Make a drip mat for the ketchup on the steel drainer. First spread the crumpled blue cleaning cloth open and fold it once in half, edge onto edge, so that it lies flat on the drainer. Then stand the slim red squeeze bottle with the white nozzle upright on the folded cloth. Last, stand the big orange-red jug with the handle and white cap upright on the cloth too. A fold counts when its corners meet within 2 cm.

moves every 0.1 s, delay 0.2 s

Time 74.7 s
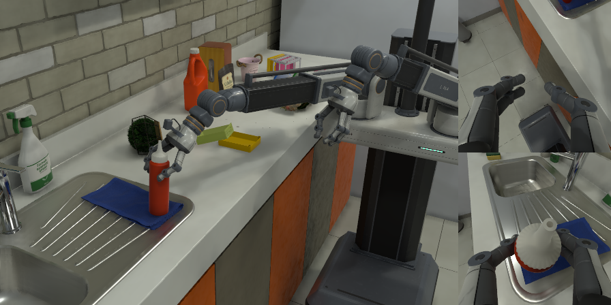C527 R451654533437564455438494578040t500471645i512524646m488531646e509617576 L569638554454585474452501588031t500525646i512477647m488477647e617596582

Rt500504499m500494499
Rt500501500i500499500m500499500
Rt500499500i500502500m500501500
Rt500497500i500503500m500503500
Rt500496500i500505500m500504500
Rt500493500i500511500m500507500
Rt500486500i500518500m500514500
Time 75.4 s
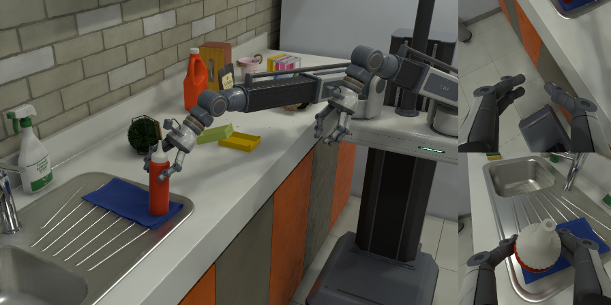C527 R451654533437564455438494578044t500469645i512526646m488534647e509617576 L569638554454585474452501588031t500525646i512477647m488477647e617595582

Rt500487500i500516500m500511500
Ri500511500m500506500
hold
hold
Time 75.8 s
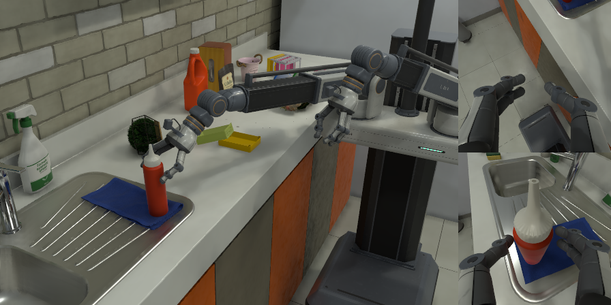C527 R451654533437564455438494578071t500456645i512542646m488546647e509617576 L569638554454585474452501588031t500525646i512477647m488477647e617595582

Rt500499500
hold
hold
hold
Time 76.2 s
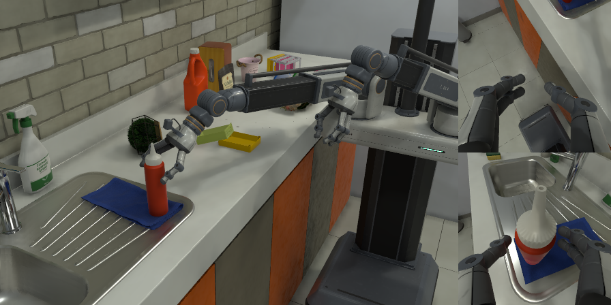C527 R451654533437564455438494578075t500453645i512545646m488546647e509617576 L569638554454585474452501588031t500525646i512477647m488477647e617595582

hold
R502499501
hold
hold
R501498501
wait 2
R504495503
R508490505
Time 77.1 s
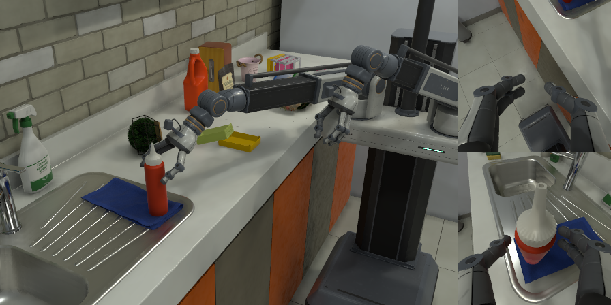C527 R451654533437564455438494578075t500453645i512545646m488546647e509617577 L569638554454585474452501588031t500525646i512477647m488477647e617595582

R514483510
R519477514
R522472520500501500500
R521470525500502501500
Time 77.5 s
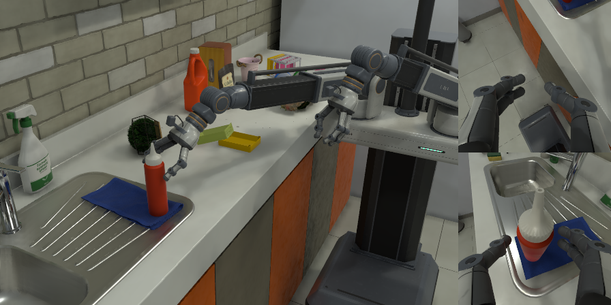C527 R454651535437563455438494578075t500453645i512545646m488546647e512615578 L569638554454585474452501588031t500525646i512477647m488477647e617595582

R515472535499505502500
R508474545498508502500
R500476555498511503500
R496478561497513504500
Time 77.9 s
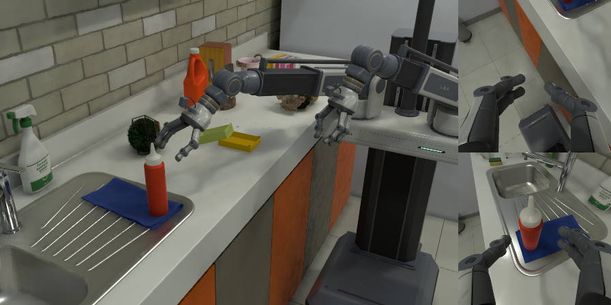C527 R461641545435562457440494580075t500453645i512545646m488546647e521607587 L569638554454585474452501588031t500525646i512477647m488477647e617595582

R494479564497514505500
R494479565497514506500
R493479565497514506500
R493479565496514506500
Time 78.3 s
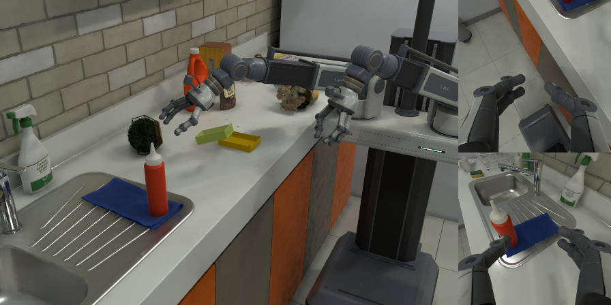C527 R460632568426557466455495589076t500453645i512545646m488546647e526602603 L569638554454585474452501588031t500525646i512477647m488477647e617595582

R493479564496514506500
R494478564496514507500
R496480565496513507500
R498483565497513506500
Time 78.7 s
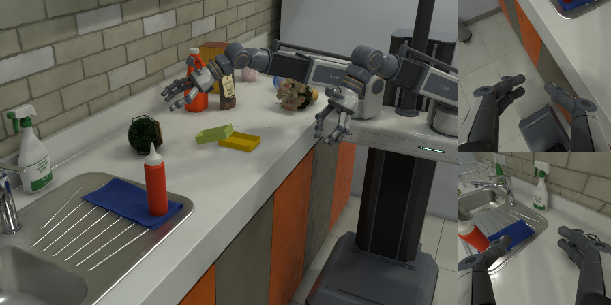C527 R457624594416550478473496596076t500453645i512545646m488546647e530600619 L569638554454585474452501588031t500525646i512477647m488477647e617595582

R502486565498514505500
R506489565500515504500
R510494566501516504500
R512496566501516503500
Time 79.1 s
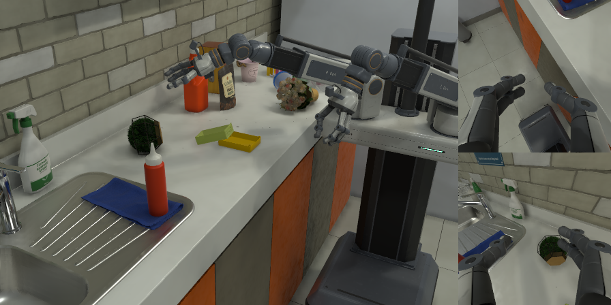C527 R456617621409542492491499600076t500453645i512545646m488546647e534599634 L569638554454585474452501588031t500525646i512477647m488477647e617595582

R514497566501515503500
R514496566501515503500
R514496566502516504500
R513497566502516504500
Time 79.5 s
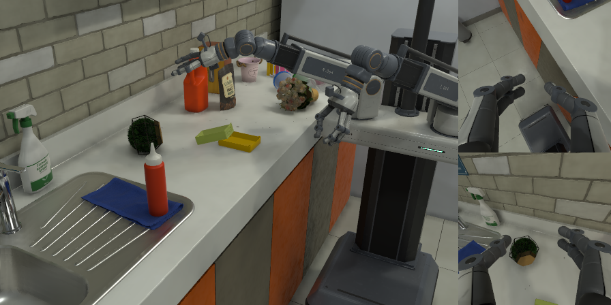C527 R459616644408538509510498600076t500453645i512545646m488546647e539601647 L569638554454585474452501588031t500525646i512477647m488477647e617595582

R513497566502516504500
R513497566502515504500
R513497565502515504500
R513497566502515504500
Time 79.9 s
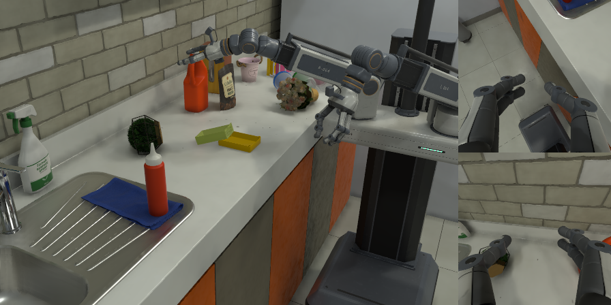C527 R466615675411532532533497595076t500453645i512545646m488546647e544603659 L569638554454585474452501588031t500525646i512477647m488477647e617595582

R513496566502515505500
R514496565502515505500
R513497561502514505500
R511498555501513505500
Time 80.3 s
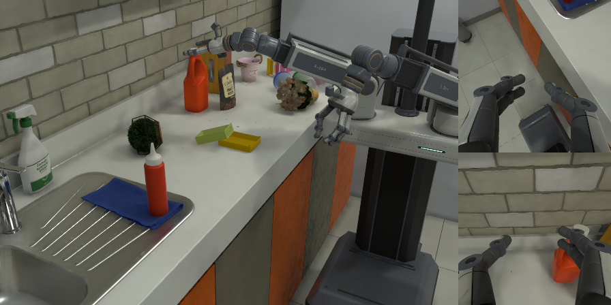C527 R470614698416527548549497587076t500453645i512545646m488546647e545605671 L569638554454585474452501588031t500525646i512477647m488477647e617595582

R508498541501510504500
R506497526501506502500
R504498512501503501500
hold
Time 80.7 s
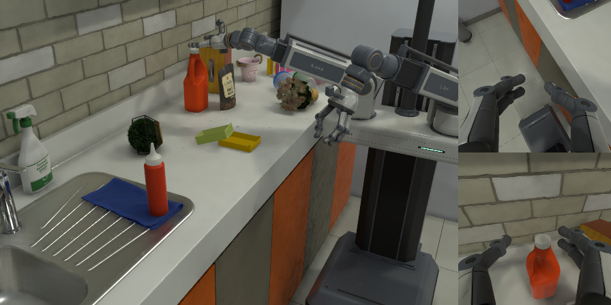C527 R475613724425520564565500576076t500453645i512545646m488546647e545608681 L569638554454585474452501588031t500525646i512477647m488477647e617595582

R501499500
hold
hold
hold
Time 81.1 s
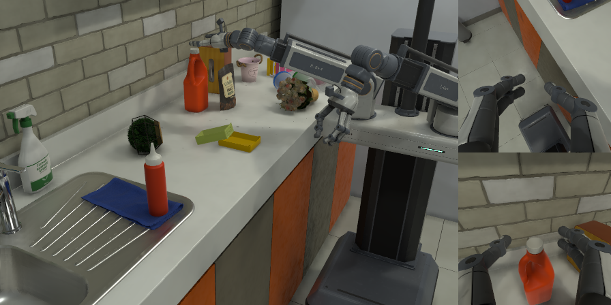C527 R476613727427519566567500574076t500453645i512545646m488546647e544608683 L569638554454585474452501588031t500525646i512477647m488477647e617595582

hold
R501499499
hold
R501499499
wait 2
R500502501t500505500i500495500m500495500
R497507503
R494515507t500505500i500495500m500495500
R491521509t500501500i500499500m500499500
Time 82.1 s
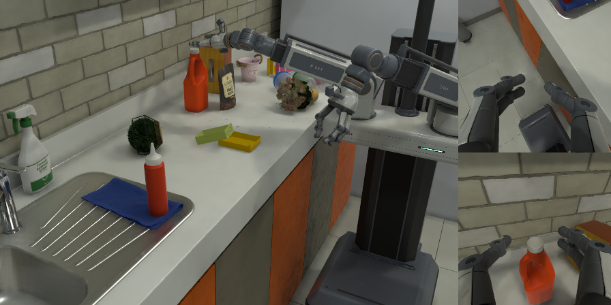C527 R476613727427519566567500574074t500454645i512545646m488545647e544608683 L569638554454585474452501588031t500525646i512477647m488477647e617595582

R489525511t500505500i500496500m500496500
R489524510t500502500i500499500m500499500
R492518508500501500500t500505500i500496500m500496500
R495511505t500499500i500499500m500499500
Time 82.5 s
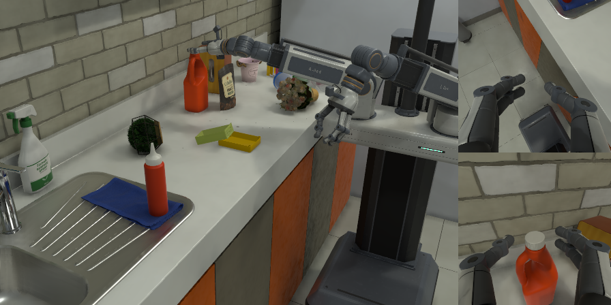C527 R473620729427519566567500574066t500458645i512541646m488541647e541615685 L569638554454585474452501588031t500525646i512477647m488477647e617595582

R498505502t500499500
Ri500501500
hold
hold
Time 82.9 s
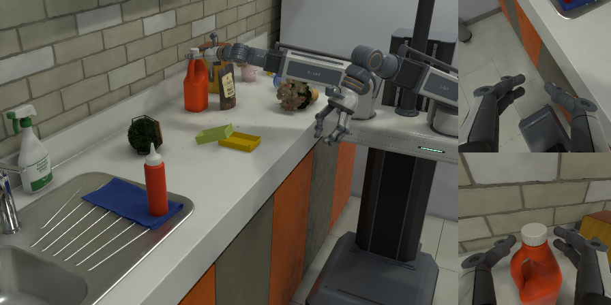C527 R469628732428519566568500574061t500460645i512538646m488539647e538619687 L569638554454585474452501588031t500525646i512477647m488477647e617595582

Rt500505500i500495500m500495500
hold
Rt500505500m500495500
Rt500505500i500495500m500495500
Rt500505500i500495500m500495500
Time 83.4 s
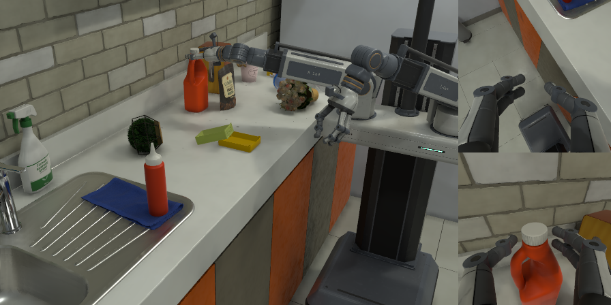C527 R469628732428519566567500574054t500464645i512535646m488535647e538619687 L569638554454585474452501588031t500525646i512477647m488477647e617595582

Rt500505500i500495500m500495500
Rt500505500i500495500m500499500
Rt500505500i500495500m500501500
Rt500505500i500495500
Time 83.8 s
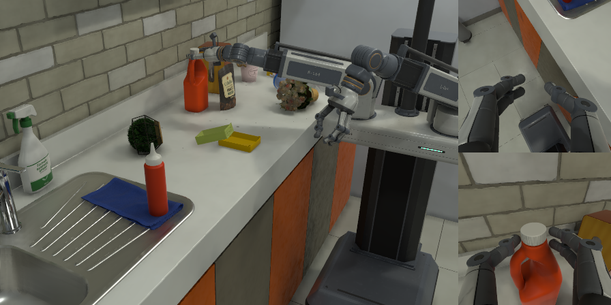C527 R469628732428519566567500574045t500469645i512531646m488531647e538619687 L569638554454585474452501588031t500525646i512477647m488477647e617595582

Rt500505500i500495500
Rt500501500i500495500
Rt500503499i500498499m500496499
Rt500510497i500493498m500491498
Rt500517494i500489496m500486497
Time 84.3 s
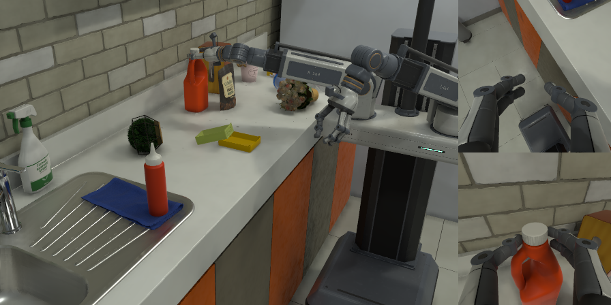C527 R469628732428519566567500574038t500473646i512525647m488532647e538619687 L569638554454585474452501588031t500525646i512477647m488477647e617595582

Rt500518494i500487496m500486497
Rm500485497
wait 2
R502495500
R502491500
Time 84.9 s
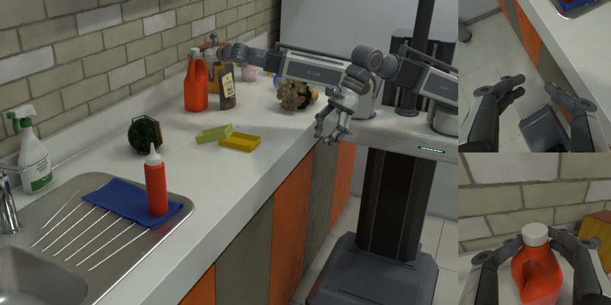C527 R469628732428519566567500574035t500476645i512524646m488531646e538619687 L569638554454585474452501588031t500525646i512477647m488477647e617595582

R502483500
R502476499
R502469495500499500500
R502465491500497500500
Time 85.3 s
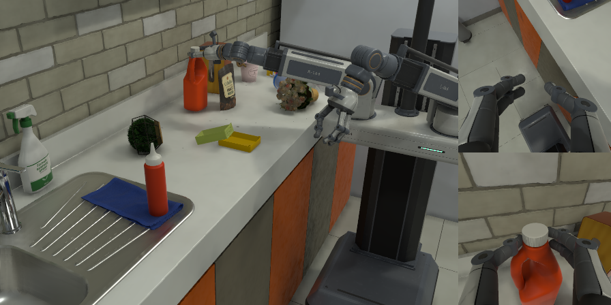C527 R469626732428519566567500574035t500476645i512524646m488531646e538617687 L569638554454585474452501588031t500525646i512477647m488477647e617595582

R503463484500495501500
R503464476500492501500
R503466467500489500500
R503468461500487500500
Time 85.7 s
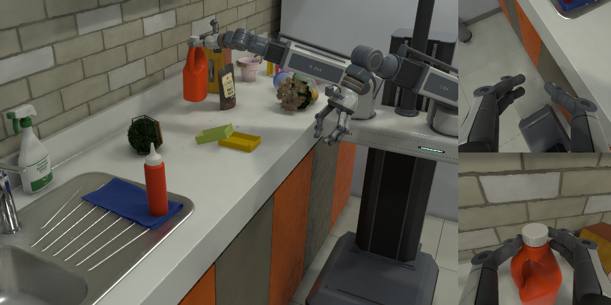C527 R469613729425519564565500576035t500476645i512524646m488531646e539607686 L569638554454585474452501588031t500525646i512477647m488477647e617595582

R502472456500486500500
R502478453500486501500
R501485450500486501500
R501491448500486500500
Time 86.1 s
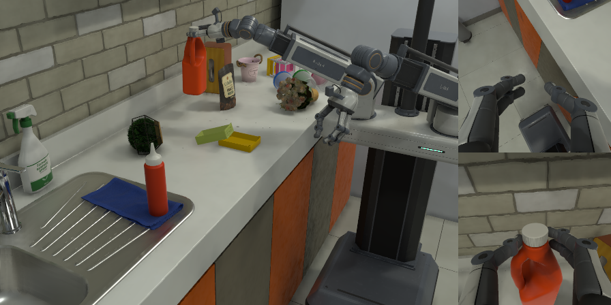C527 R470602716417520552554500584035t500476645i512524646m488531646e544598680 L569638554454585474452501588031t500525646i512477647m488477647e617595582

R500495447500486500500
R500497446500486500500
R500498446500486500500
R500497446500485500500
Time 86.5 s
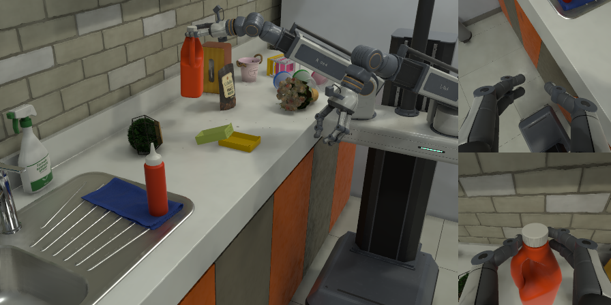C527 R469597693408520534534500594035t500476645i512524646m488531646e548595672 L569638554454585474452501588031t500525646i512477647m488477647e617595582

R500497446499485500500
R500497446499486500500
R500497446500486501500
R499498446500486501500
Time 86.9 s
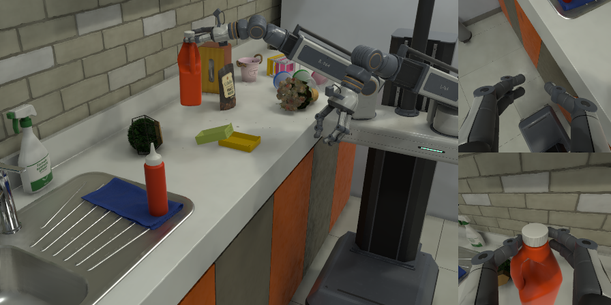C527 R468597671403520515515500599035t500476645i512524646m488531646e550595663 L569638554454585474452501588031t500525646i512477647m488477647e617595582

R497498447500486501500
R494499447500487500500
R490499448500488500500
R486500448500489500500
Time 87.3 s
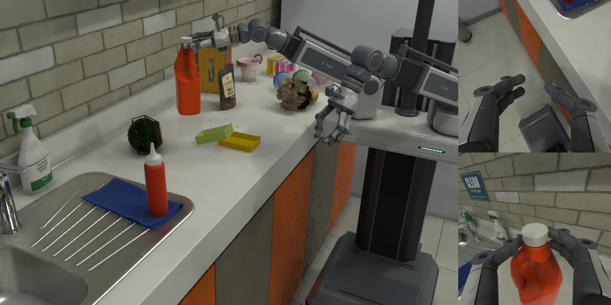C527 R467597651402519499499500600035t500476645i512524646m488531646e549596655 L569638554454585474452501588031t500525646i512477647m488477647e617595582

R484501449500490500500
R483502449500490500500
R483501449500490501500
R483501449500491501500
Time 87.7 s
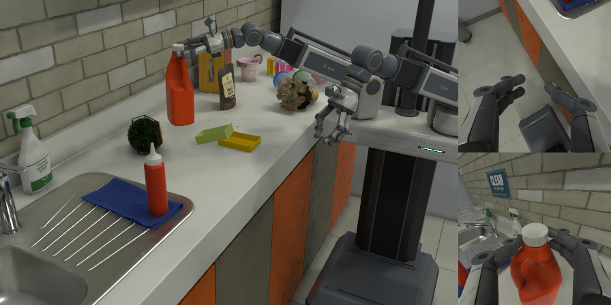C527 R462598630403520484483500599035t500476645i512524646m488531646e542595645 L569638554454585474452501588031t500525646i512477647m488477647e617595582

R483501449500491500500
R483501449499490500500
R482502449499490500500
R482502449500491500500
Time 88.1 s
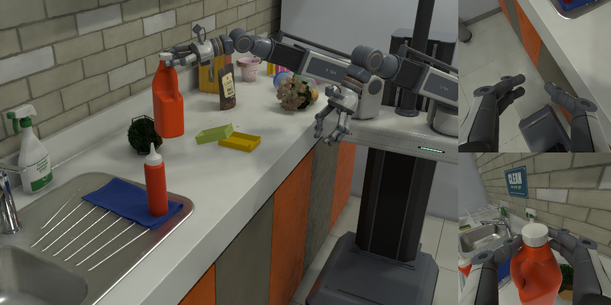C527 R453599606406519470470500595035t500476645i512524646m488531646e532596633 L569638554454585474452501588031t500525646i512477647m488477647e617595582

R483504449500493500500
R484505450500493501500
R484507450499494501500
R483508450500494500500
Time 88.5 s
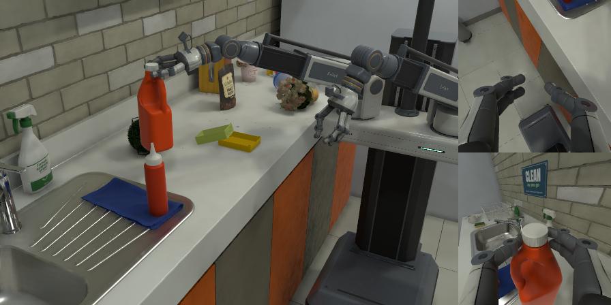C527 R445602585411520459458500591034t500476645i512524646m488531646e521596621 L569638554454585474452501588031t500525646i512477647m488477647e617595582

R484508450500495500500
R484509452500495500500
R486511458500496501500
R487513465500497500500
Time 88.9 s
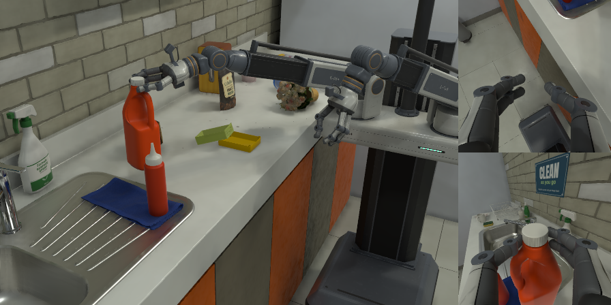C527 R437606565414519452451500587034t500476645i512524646m488531646e511599606 L569638554454585474452501588031t500525646i512477647m488477647e617595582

R489515475500498500500
R491516484
R494517491
R496514496
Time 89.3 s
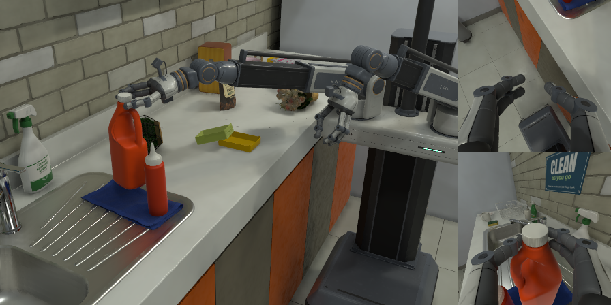C527 R431612550416519449448500585034t500476645i512524646m488530646e503604594 L569638554454585474452501588031t500525646i512477647m488477647e617595582

R498510498499499500500
R500505500
hold
hold
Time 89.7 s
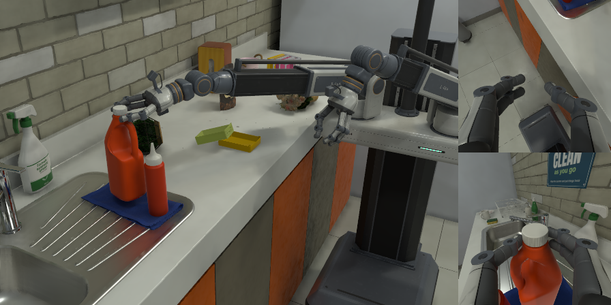C527 R429619547417519448447500585034t500476645i512524646m488531646e501610592 L569638554454585474452501588031t500525646i512477647m488477647e617595582

R501497500
hold
hold
hold
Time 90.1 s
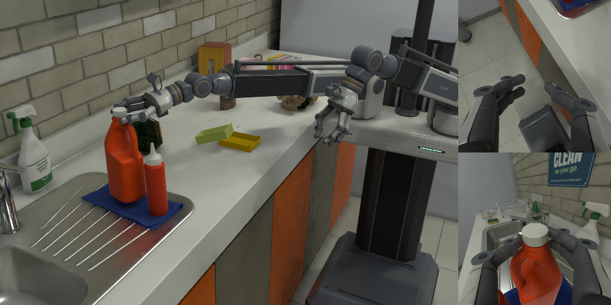C527 R428620547417519447447501585034t500476645i512524646m488530646e500611592 L569638554454585474452501588031t500525646i512477647m488477647e617595582

hold
R503496502
R503496503
hold
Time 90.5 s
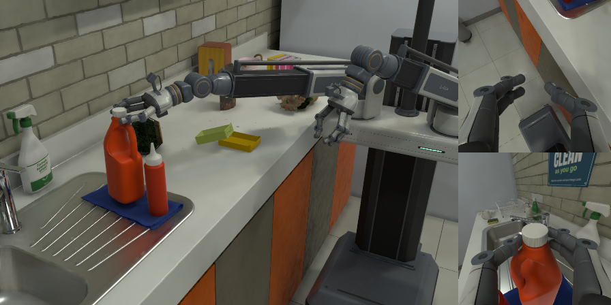C527 R428620546417519447447501585034t500476645i512524646m488531646e500611592 L569638554454585474452501588031t500525646i512477647m488477647e617595582

hold
hold
R501498500
R500500500
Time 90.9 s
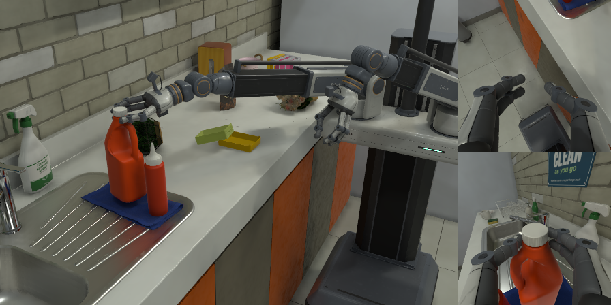C527 R428620547417519447447501585034t500476645i512524646m488531646e501611593 L569638554454585474452501588031t500525646i512477647m488477647e617595582

R500502500
R500502500
R501502501
R502502501
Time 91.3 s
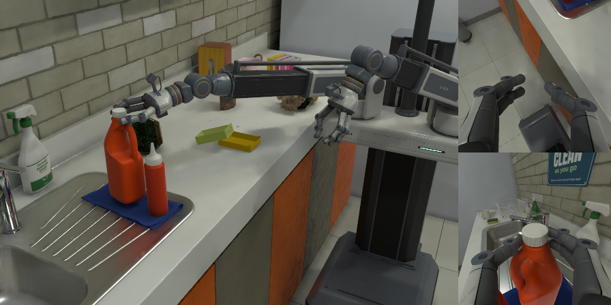C527 R428621547417519447447501585034t500476645i512524646m488531646e500612592 L569638554454585474452501588031t500525646i512477647m488477647e617595582

R502503501
R502503501
R502502501
R502502501
